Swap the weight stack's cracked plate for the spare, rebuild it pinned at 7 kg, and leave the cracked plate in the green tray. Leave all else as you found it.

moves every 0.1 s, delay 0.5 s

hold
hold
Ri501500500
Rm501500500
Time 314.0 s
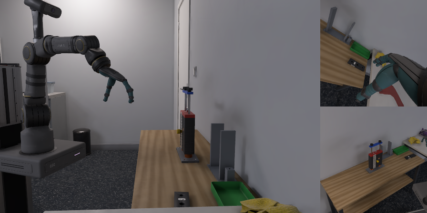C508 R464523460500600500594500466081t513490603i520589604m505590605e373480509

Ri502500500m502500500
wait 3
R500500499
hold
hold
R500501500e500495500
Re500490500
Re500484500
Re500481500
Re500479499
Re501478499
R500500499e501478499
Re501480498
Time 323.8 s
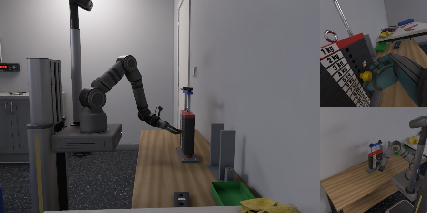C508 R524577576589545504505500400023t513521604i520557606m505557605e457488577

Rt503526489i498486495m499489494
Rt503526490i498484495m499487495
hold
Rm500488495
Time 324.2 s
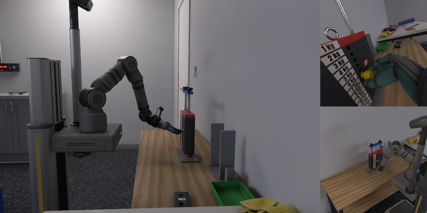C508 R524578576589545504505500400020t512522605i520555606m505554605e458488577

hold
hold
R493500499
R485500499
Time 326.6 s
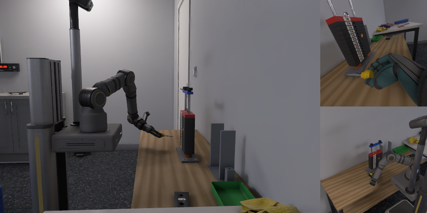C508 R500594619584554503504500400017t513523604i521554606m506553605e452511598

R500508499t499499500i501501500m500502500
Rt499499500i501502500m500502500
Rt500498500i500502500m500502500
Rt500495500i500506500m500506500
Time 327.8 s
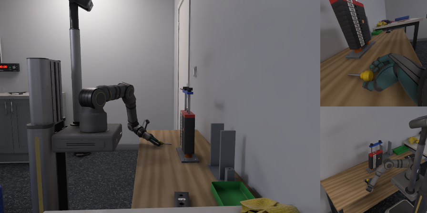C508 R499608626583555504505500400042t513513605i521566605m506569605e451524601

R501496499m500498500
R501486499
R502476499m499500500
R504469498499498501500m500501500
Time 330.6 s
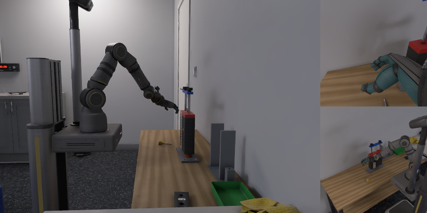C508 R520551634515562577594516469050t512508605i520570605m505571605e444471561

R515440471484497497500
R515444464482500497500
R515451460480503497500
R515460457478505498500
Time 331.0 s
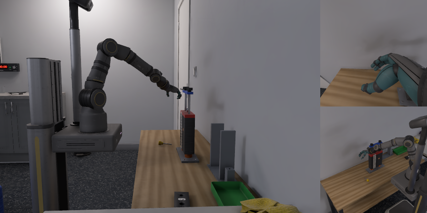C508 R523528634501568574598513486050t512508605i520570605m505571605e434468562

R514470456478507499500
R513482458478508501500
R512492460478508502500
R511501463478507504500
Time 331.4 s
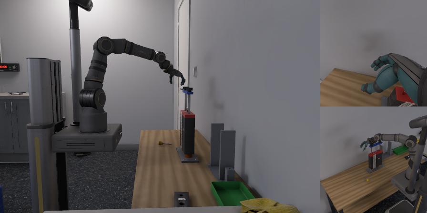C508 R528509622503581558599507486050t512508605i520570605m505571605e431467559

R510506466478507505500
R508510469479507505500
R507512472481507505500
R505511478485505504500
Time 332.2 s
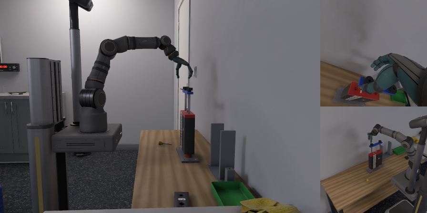C508 R535504595503600509595500468050t512508605i520570605m505571605e436470567

hold
hold
R503507499
R505516498
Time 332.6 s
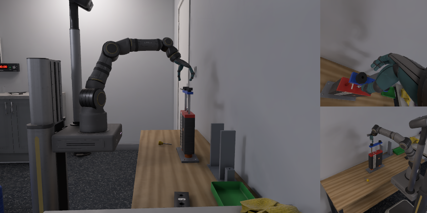C508 R536507591500600500594500465050t512508605i520570605m505571605e438472569

R505523498
R503524497t500503500i500497500m500497500
R501521498500499499500t500508500i500491500m500491500
R500517498t500512500i500488500m500488500
Rt500511500i500488500m500488500
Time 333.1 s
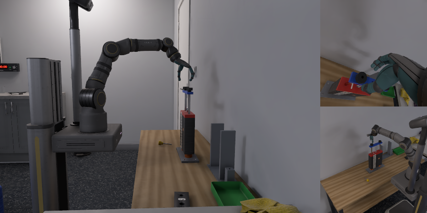C508 R536508591500600500594500465050t512508605i520570605m505571605e438472570

R500504499t500511500i500489500m500487500
Rt501504499i500499500m500498499
Rt502518494i499493497m500494496
Rt503530488i498487495m499488493
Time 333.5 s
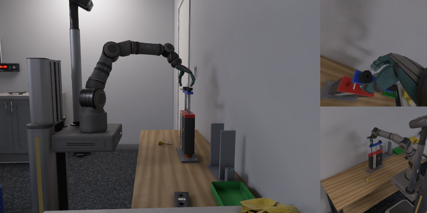C508 R537516590500600500594500465039t513513605i520564605m505565606e438472570

Rt503533487i498484495m499486494
R501500499t503533487i498482495m499484494
hold
hold
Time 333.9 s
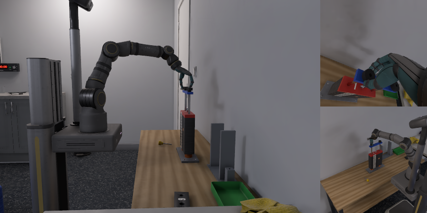C508 R537518590501600500594499466026t513519605i520558605m505557605e437472570

Rt504533486i497483494m500486494
hold
R501500499500497501500
R501500499500483501500
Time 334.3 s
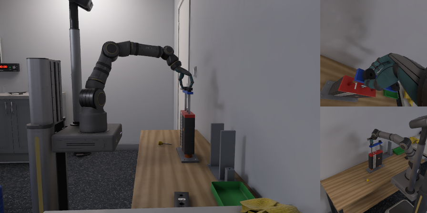C508 R537518590501600500594499466024t512520604i521558605m504556605e437472570

R502501499501468501500
R502501499501456500500
R502501499500453500500
R502500499500454500500
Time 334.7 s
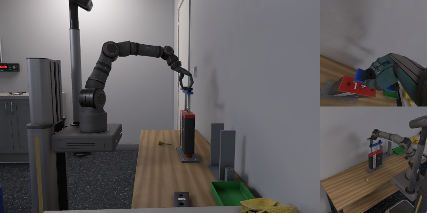C508 R537518590501600500594499466024t512520604i520558605m504556605e437472569

R502500499500458500500
R502500499501471499500
hold
hold
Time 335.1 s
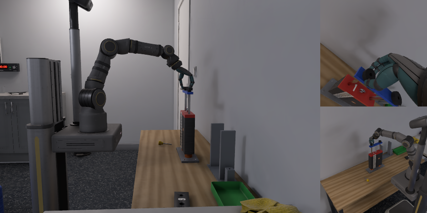C508 R537518590500600500598500517024t512520604i520558605m504556605e437469561

hold
hold
Rt502526491i498486496m501490496
Rt500509498i499495499m500496499
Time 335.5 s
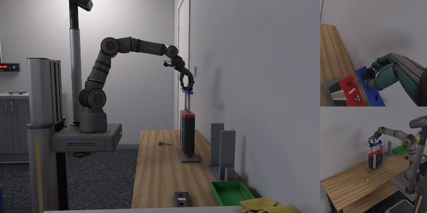C508 R537518590501600501588499547024t513520604i520558605m504555605e439468557

Rt500499500i500501500m500501500
Rt500499500i500501500
Rt500499500i500502500m500502500
Rt500499500i500503500m500503500
Rt500495500i500506500m500506500
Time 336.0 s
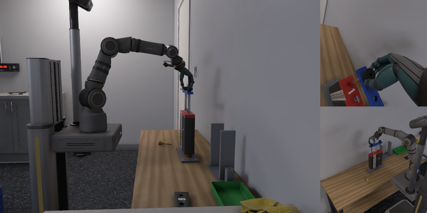C508 R537518590501600501588499548024t513520604i520558605m504556605e440468556

Rt500494500i500506500m500507500
Rt500496500i500503500m501506500
Rt500499500i500501500
R501500500t500499500i500502500m501503500
R506501503499503501500t500496500i500505500m500505500
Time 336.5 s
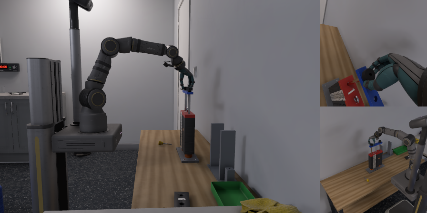C508 R538518590501600501588499548033t513516605i520562605m504560605e440468557

R512501506499505501500m500505500
R517501501
R520500495
R525500494500501500500
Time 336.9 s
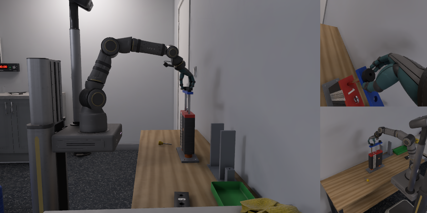C508 R538518590501600501588499548041t513512605i520566605m505566605e440469557

R529500499t499507500
R526500514t500509500
R516500526t502510500
R496500527t501504500
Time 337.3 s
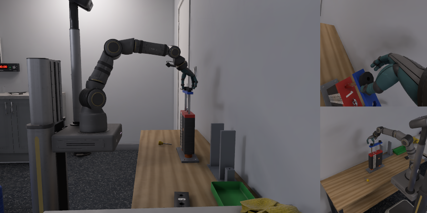C508 R542518591499600500590501544056t513502604i520570605m505571605e444471560

R479500518t501500500
R472499504t500498500
R474499491
R483500481t499494500
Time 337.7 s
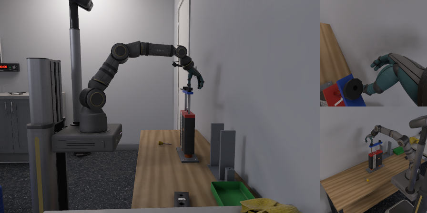C508 R551518596499600499590501543048t512510604i520570605m505571605e452476563

R492500474t497492500
R504500474t495491500
R515500477t490492500
R525500485t489498500
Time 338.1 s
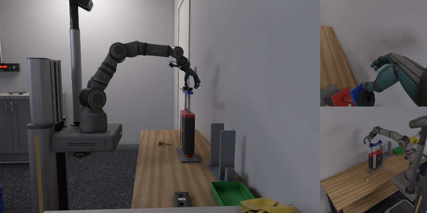C508 R543518599500600500590500543043t515514604i520570605m505571605e446472563

R530500496t488505500
R527501513t492508500
R516501525t497509500
R496500526t503505500
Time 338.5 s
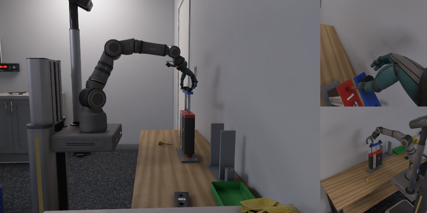C508 R542518592499600500590501543058t519500604i520570605m505571605e444471560

R479499518t505502500
R472499504
R474499491t504498501
R482500481t502493501
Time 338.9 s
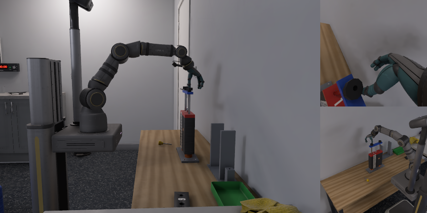C508 R551518594499600499590501543052t507506604i520570605m505571605e452476563

R491500474t499490501
R503500474t495490500
R514500477t491492499
R525500485t490497499
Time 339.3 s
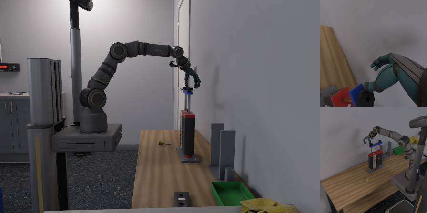C508 R543518599500600500590500543042t515516604i520570605m505571605e446472563

R530500496t489504500
R527500513t492508500
R517501526t496508500e518516518
R496500526t501506500e499504513
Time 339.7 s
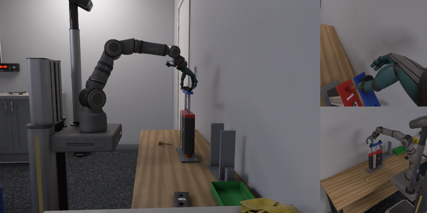C508 R543518591499600500590501543059t518499604i520570605m505571605e444471560

R479500518t504503500
R472499503
R474499491t504498500
R482500481t502493501
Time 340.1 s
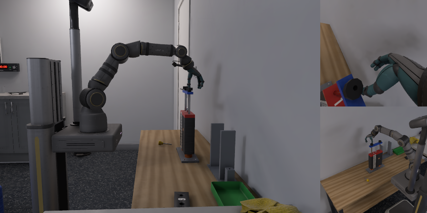C508 R551518594499600499590501543053t508505604i520570605m505571605e452476563

R491501474t498490501
R503500474t495490500
R514500477t491491500
R525500485
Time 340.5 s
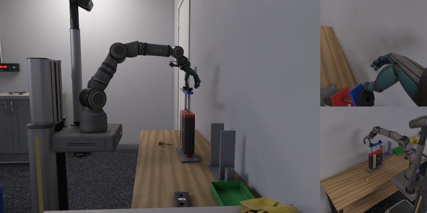C508 R543518599500600500590500543042t515516604i520570605m505571605e446473563

R531500496t489504500
R526500513t492508500
R516501525t496510500
R496500526t501506500
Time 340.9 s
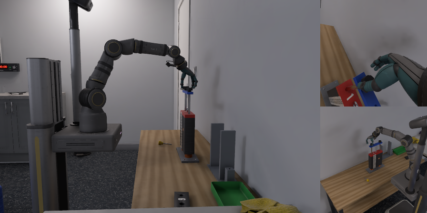C508 R543518591499600500590501543059t518499604i520570605m505571605e444471560

R479500518t504503500
R472499503
R474499491t504498500
R482500480t503493501
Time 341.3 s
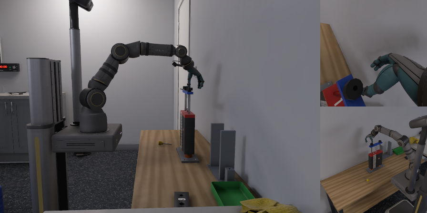C508 R551518596499600499590501543052t508506604i520570605m505571605e452476564

R491500474t499490501
R504500474t495490500
R515500478t491492500
R525500486
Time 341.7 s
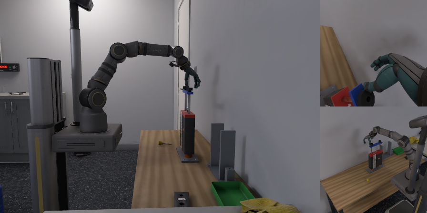C508 R542518598500600500590501543043t517515604i520570605m505571605e446473563

R530500496t489505500
R526500513t492509500
R516501525t496510500
R496500526t501506500
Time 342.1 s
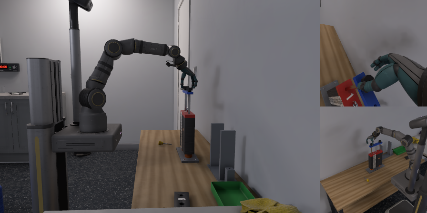C508 R542518592499600500590501543058t520500604i520570605m505571605e444471560

R479499518t504503500e482492506
R472499503
R474499491t504498500
R482500480t503493501
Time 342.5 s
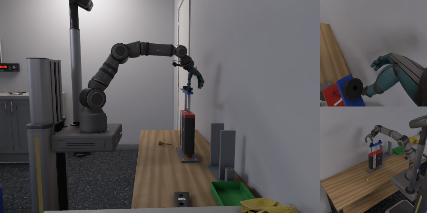C508 R551518594499600499590501543053t508505604i520570605m505571605e452476564

R491500474t499490501
R504500474t495489500
R515500477t491491500
R525500485
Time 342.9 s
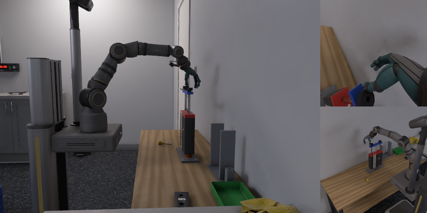C508 R543517599500600500590500543042t515516604i520570605m505571605e446473564

R530500496t489504500
R526500513t492509500
R516501526t496510500
R496500526t501506500
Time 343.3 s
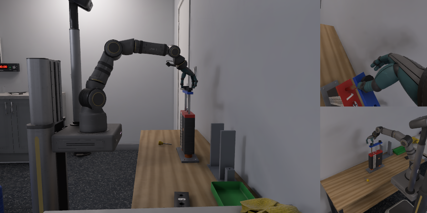C508 R542517592499600500590501543058t520500604i520570605m505571605e444471561

R479499518t504503500
R472499503
R474500490t504498500
R482500480t502493501
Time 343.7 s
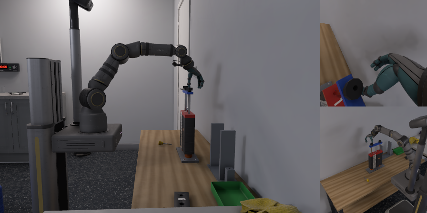C508 R551517594499600499590501543053t508505604i520570605m505571605e452477565

R489500474t498490501
R491499476t494490500
R489500480t491492500
R491500488t490497499
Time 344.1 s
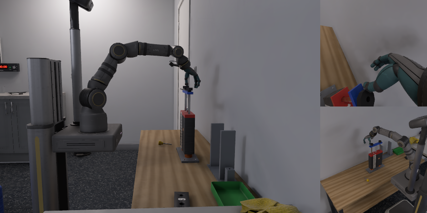C508 R543517599500600500590500543042t515515604i520570605m505571605e446473564

Rt496501500
R499499498t500503500
Rt502504500
hold
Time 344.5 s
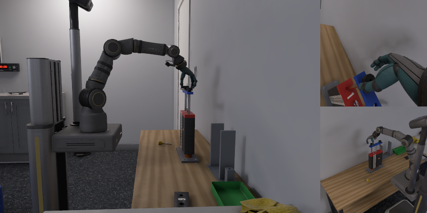C508 R539517591500600500590501543053t515505605i520570605m505571605e441469559

hold
hold
R506499503
R512499505501500500500
R517499501
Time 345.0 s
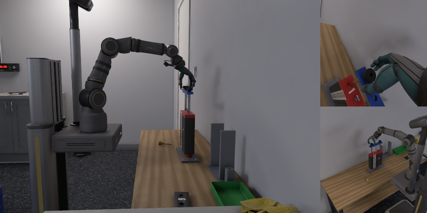C508 R538517590500600499590501543050t512508604i520570605m505571605e439469558

R520500495
R525499494
R529500499500500499500t499507500
R526500514t500509500
R516500527t502509501
R496500527
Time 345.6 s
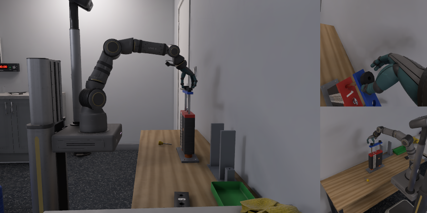C508 R542517591499600500590501543056t514502604i520570605m505571605e444471560

R479500519t501500500
R471499503t500498500
R474499491
R483500481t499495500
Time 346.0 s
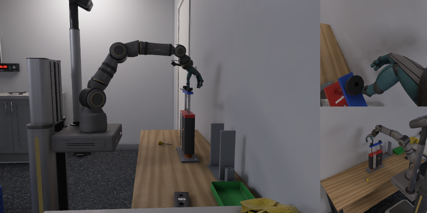C508 R551517594500600500590500543049t512509604i520570605m505571605e452476564

R492500475t497494500
R505500475t495495500e500499496
R515500479t492498500
R525500489t494503500
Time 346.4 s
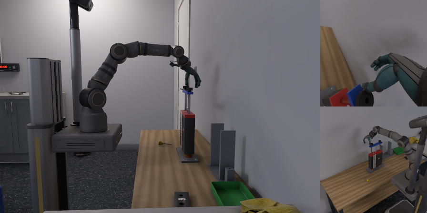C508 R544517599500600500590500543045t514513605i520570605m505571605e445472563

R529500499t497505500
R524501514t500506500
R514501525t502505500
R496500525t503502500
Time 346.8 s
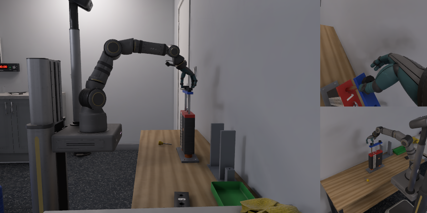C508 R542517591500600500590500543056t512502604i520570605m505571605e443471561

R480499518
R472499504
R474499491t501499500
R483500480t500497500
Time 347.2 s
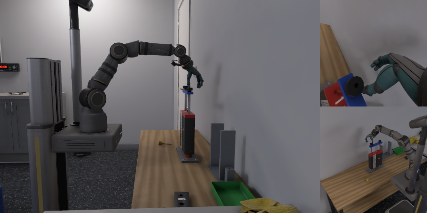C508 R550517594500600500590500543050t510508604i520570605m505571605e452476565

R490500476
R491499477t494497500
R489499483t494501500
R491499491t496502500
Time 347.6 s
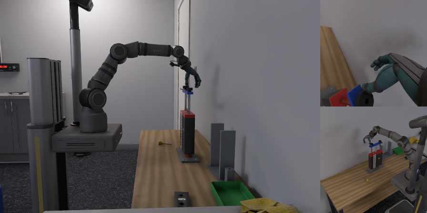C508 R543517599500600500590500543047t515510604i520570605m505571605e445473564

Rt500502500
R499500498
hold
R500500499
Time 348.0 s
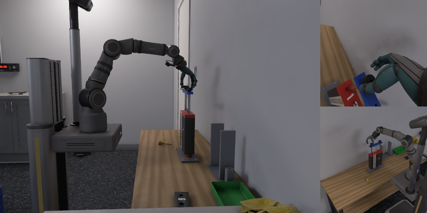C508 R539517592500600500590500543052t513506604i520570605m505571605e440469559

hold
hold
Rt501502500i500499500m500499500
R501499498t501509500i499496500m500496500
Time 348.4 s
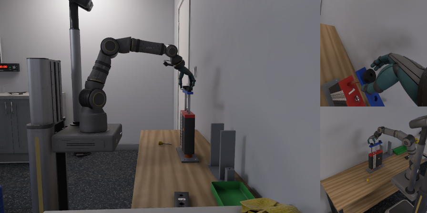C508 R537517591500600500590500543050t512508604i520570605m505571605e439469558

Rt500505500i500495500m500495500
Rt500508500i500491500m500491500
Rt500511500i500488500m500488500
Rt500511500i500488500m500488500
Rt500506500i500491500m500491500
R500500499t501507498i499497499m500499499
Rt502516495i498494497m500497497
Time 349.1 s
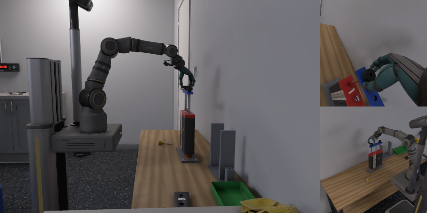C508 R537517590500600500590500543038t513514605i520565605m505565605e439469558

Ri499495497
Rt502517496i499489498m500492498
Ri499489498m500492498
hold
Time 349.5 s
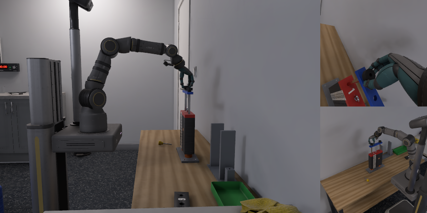C508 R537517590500600500590500543027t512518605i520558606m505557606e439469558

hold
hold
hold
hold
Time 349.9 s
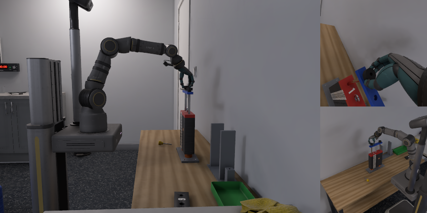C508 R537517590500600500590500543025t512520604i520558606m505557605e439469558

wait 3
R500498499
R500496499
R500494499
R501493499
R501494499
R500496499t503517496
hold
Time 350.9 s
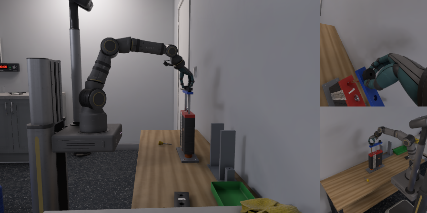C508 R537516590500600500590500543025t512520605i520558606m505557605e439469558

hold
hold
R498493500
R494488501
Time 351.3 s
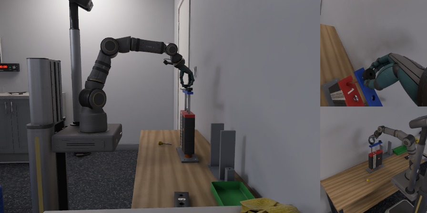C508 R537514590500600500590500543025t512520605i520558606m505557605e439469558

R482488503
R469495504
R457504506500501500500
R452513508
